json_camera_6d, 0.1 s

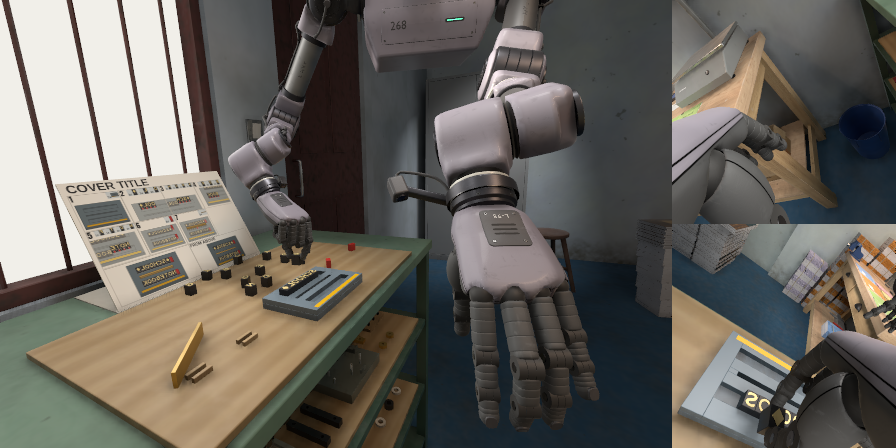R -87 64 688, 5 98 21, 80 9 -60, 6, tips 14 32 124, 22 60 125, 5 45 63, -12 42 56, -28 40 51. L 130 123 289, 5 98 21, 12 -21 97, 96, tips 15 12 123, 26 -105 124, 5 -106 125, -16 -106 122, -40 -102 103. Base. Camera 292, -5 -98 -21
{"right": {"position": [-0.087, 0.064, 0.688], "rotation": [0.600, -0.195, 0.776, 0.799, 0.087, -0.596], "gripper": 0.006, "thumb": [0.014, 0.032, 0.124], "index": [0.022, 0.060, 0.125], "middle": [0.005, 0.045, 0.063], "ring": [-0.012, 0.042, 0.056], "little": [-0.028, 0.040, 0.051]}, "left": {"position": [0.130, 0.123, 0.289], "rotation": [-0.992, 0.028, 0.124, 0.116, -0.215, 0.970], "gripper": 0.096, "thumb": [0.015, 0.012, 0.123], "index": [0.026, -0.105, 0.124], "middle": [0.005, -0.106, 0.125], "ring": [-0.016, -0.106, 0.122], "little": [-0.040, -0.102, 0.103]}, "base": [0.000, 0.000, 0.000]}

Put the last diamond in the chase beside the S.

{"right": {"position": [-0.053, 0.071, 0.704], "rotation": [0.621, -0.194, 0.760, 0.782, 0.086, -0.617], "gripper": 0.000, "thumb": [0.017, 0.044, 0.121], "index": [0.021, 0.048, 0.121], "middle": [0.005, 0.045, 0.063], "ring": [-0.012, 0.042, 0.056], "little": [-0.028, 0.041, 0.051]}, "left": {"position": [0.130, 0.123, 0.289], "rotation": [-0.992, 0.028, 0.124, 0.116, -0.213, 0.970], "gripper": 0.096, "thumb": [0.015, 0.012, 0.123], "index": [0.026, -0.105, 0.124], "middle": [0.005, -0.106, 0.125], "ring": [-0.016, -0.106, 0.122], "little": [-0.040, -0.102, 0.103]}, "base": [0.000, 0.000, 0.000]}
